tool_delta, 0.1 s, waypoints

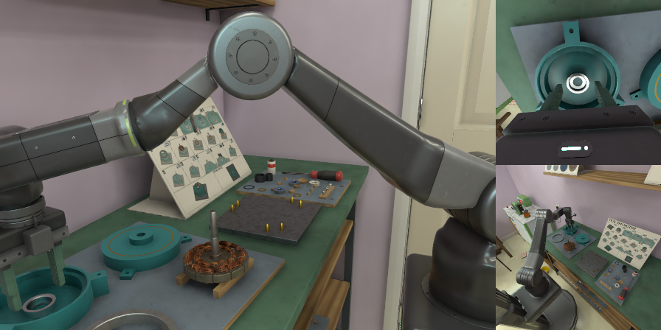R -347 351 521, 0 100 0, 50 -1 87, 62. Base. Camera 403, -1 28 96, 100 3 0

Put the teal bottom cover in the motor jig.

R500500520500500499500 B500500500
